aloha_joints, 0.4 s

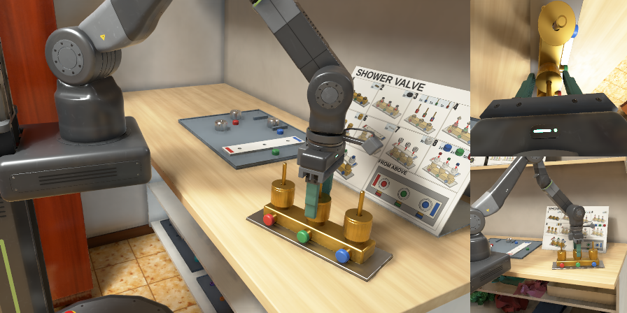R joints 36 56 84 0 41 -163, 449 -358 874, 0 0 -100, -80 -61 0, 56. Torso joints 539. Base. Camera 53 -951 1258, 33 86 -38, 94 -34 2
[0.620, 0.970, 1.460, 0.000, 0.713, -2.842, 0.51, 0.539, 0.000, 0.000, 0.000]

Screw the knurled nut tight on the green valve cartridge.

[0.621, 0.969, 1.462, 0.000, 0.712, -2.842, 0.35, 0.539, 0.000, 0.000, 0.000]
